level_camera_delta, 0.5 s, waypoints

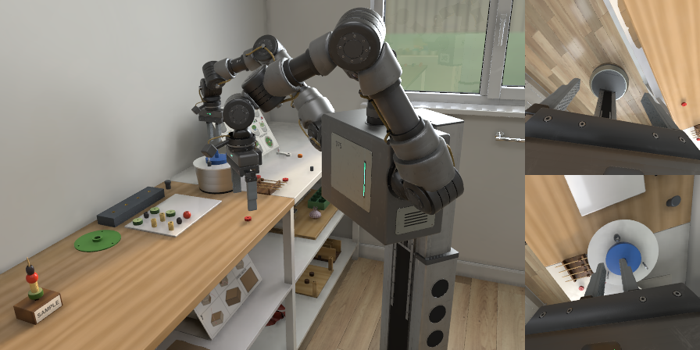R -214 518 1858, -1 100 0, -87 -1 49, 25. L -63 444 1065, 0 100 0, -34 0 94, 110. Base. Camera 743, -1 34 94, 100 4 0

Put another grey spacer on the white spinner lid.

R681555586499526499503 L501499501500500500500 B500500500
